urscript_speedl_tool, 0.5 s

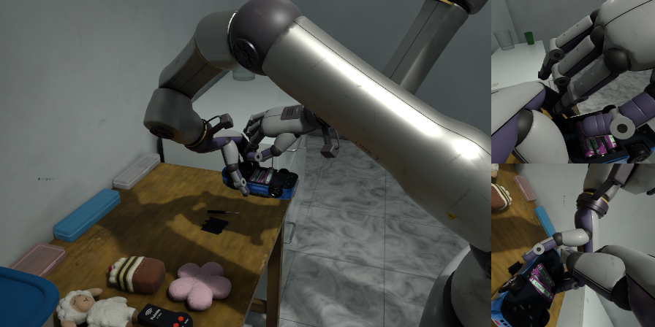R 67 390 774, -1 86 51, -95 -16 26, 0, tips 62 97 95, 28 116 137, 5 104 142, -19 131 128. L 8 443 767, 48 87 -11, -26 2 -97, 66, tips 17 -3 137, 26 -85 138, 6 -87 137, -15 -84 134. Camera 612, 0 47 88, 100 0 0

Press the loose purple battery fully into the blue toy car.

speedl(in_tool([0.000, 0.000, 0.000, 0.00, 0.00, 0.00]), a=5) # right
rq_move(255) # right
set_thumb([-0.058, -0.060, -0.016]) # right
set_index([-0.007, -0.056, -0.008]) # right
set_middle([0.000, -0.068, -0.065]) # right
set_ring([0.007, -0.104, -0.080]) # right
speedl(in_tool([0.001, 0.000, 0.000, 0.01, -0.01, 0.01]), a=5) # left
rq_move(130) # left
set_thumb([0.000, 0.000, 0.000]) # left
set_index([0.000, 0.000, 0.000]) # left
set_middle([0.000, 0.000, 0.000]) # left
set_ring([0.000, 0.000, 0.000]) # left
